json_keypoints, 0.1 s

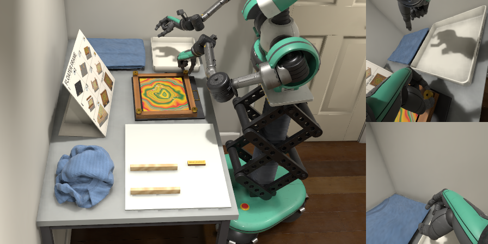R 490 -454 150, 75 1 -67, 18 -96 19, 22, tips 15 21 124, 15 73 126, 6 44 74, -10 40 66, -21 39 60. L 370 -251 52, -1 3 -100, -77 64 2, 9, tips 15 -29 124, 16 -63 126, 6 -44 66, -10 -41 59, -22 -40 54. Base. Camera 716 1655 1300, -14 -76 -63, -99 13 7
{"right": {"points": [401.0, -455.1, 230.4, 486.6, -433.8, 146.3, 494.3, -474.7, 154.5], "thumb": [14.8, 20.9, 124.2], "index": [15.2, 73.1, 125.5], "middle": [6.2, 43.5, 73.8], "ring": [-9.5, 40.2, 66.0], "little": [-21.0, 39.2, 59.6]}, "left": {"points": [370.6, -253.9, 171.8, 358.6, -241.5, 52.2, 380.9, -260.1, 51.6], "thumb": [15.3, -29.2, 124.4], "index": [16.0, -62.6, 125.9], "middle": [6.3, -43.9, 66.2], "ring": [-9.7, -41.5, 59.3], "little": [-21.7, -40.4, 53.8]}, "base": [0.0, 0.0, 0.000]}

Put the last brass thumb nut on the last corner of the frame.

{"right": {"points": [401.0, -454.9, 230.7, 486.6, -433.6, 146.6, 494.4, -474.7, 154.8], "thumb": [14.9, 20.3, 124.2], "index": [15.2, 72.1, 125.5], "middle": [6.1, 44.0, 73.4], "little": [-21.6, 39.2, 59.2]}, "left": {"points": [370.6, -253.9, 172.1, 358.4, -241.2, 52.4, 381.2, -260.3, 51.8], "thumb": [15.3, -28.1, 124.3], "index": [14.9, -63.1, 125.9], "middle": [6.3, -44.0, 66.5], "ring": [-9.8, -41.9, 58.7], "little": [-21.3, -40.5, 53.5]}, "base": [0.0, 0.1, 0.000]}
